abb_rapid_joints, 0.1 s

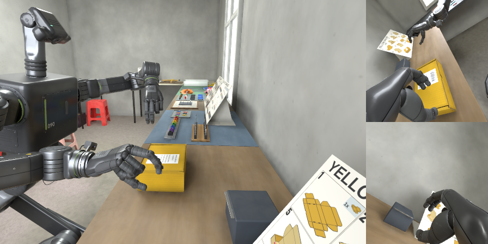R joints 71 79 -83 135 -23 -57 104, 520 -282 151, 79 4 -61, 62 -2 79, 50, tips 15 14 125, 24 79 125, 6 79 125, -10 41 66, -22 39 60. L joints 103 53 -77 116 107 -65 -12, 427 106 188, 2 -4 -100, -26 96 -4, 50, tips 15 -14 124, 24 -79 125, 6 -79 125, -10 -40 66, -22 -39 59. Torso joints 191. Base. Camera 644 -730 421, -9 96 -28, 100 10 0
T_ROB_R: MoveAbsJ [71.4,79.0,-83.0,135.1,-23.4,-57.0,103.9], vmax, fine, tool0;
T_ROB_R: g_MoveTo 50.2;
T_ROB_R: Set_thumb [14.8,14.2,124.7];
T_ROB_R: Set_index [24.0,79.3,125.1];
T_ROB_R: Set_middle [6.3,79.3,125.3];
T_ROB_R: Set_ring [-9.9,40.6,65.9];
T_ROB_R: Set_little [-21.7,39.0,59.8];
T_ROB_L: MoveAbsJ [102.8,53.0,-76.7,115.6,106.8,-65.2,-11.7], vmax, fine, tool0;
T_ROB_L: g_MoveTo 49.8;
T_ROB_L: Set_thumb [15.0,-14.1,124.3];
T_ROB_L: Set_index [24.0,-78.9,125.2];
T_ROB_L: Set_middle [6.0,-78.9,125.5];
T_ROB_L: Set_ring [-9.7,-40.1,66.1];
T_ROB_L: Set_little [-21.6,-39.2,59.4];
Set_torso [191.0];
Set_base [0.0,0.0,0.0];

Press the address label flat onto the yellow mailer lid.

T_ROB_R: g_MoveTo 49.8;
T_ROB_R: Set_thumb [14.9,14.6,124.7];
T_ROB_R: Set_index [24.0,79.4,125.1];
T_ROB_R: Set_middle [6.3,78.8,125.2];
T_ROB_R: Set_ring [-9.9,40.4,65.6];
T_ROB_R: Set_little [-21.3,39.1,59.3];
T_ROB_L: MoveAbsJ [102.8,53.0,-76.6,115.3,107.3,-65.7,-12.0], vmax, fine, tool0;
T_ROB_L: Set_thumb [15.0,-14.2,124.3];
T_ROB_L: Set_index [24.0,-78.5,125.2];
T_ROB_L: Set_middle [6.0,-78.5,125.4];
T_ROB_L: Set_ring [-9.8,-40.3,65.9];
T_ROB_L: Set_little [-21.0,-39.5,58.6];
Set_base [-0.1,0.0,0.0];
